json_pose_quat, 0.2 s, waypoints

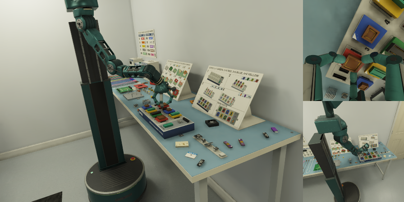R 445 330 69, -1 -2 -100, -2 -100 2, 43, tips 0 -30 136, 26 15 137, -26 15 137. Base. Camera 1531 -147 509, -89 33 -32, 38 92 -11
{"arm": {"position": [0.445, 0.330, 0.069], "rotation": [0.008, 1.000, -0.008, -0.007], "gripper": 0.043, "thumb": [0.000, -0.030, 0.136], "index": [0.026, 0.015, 0.137], "middle": [-0.026, 0.015, 0.137]}, "base": [0.000, 0.000, 0.000]}

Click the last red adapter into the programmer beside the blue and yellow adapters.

{"arm": {"position": [0.445, 0.330, 0.067], "rotation": [0.008, 1.000, -0.008, -0.006], "gripper": 0.028, "thumb": [0.000, -0.029, 0.136], "index": [0.020, 0.011, 0.134], "middle": [-0.019, 0.012, 0.134]}}
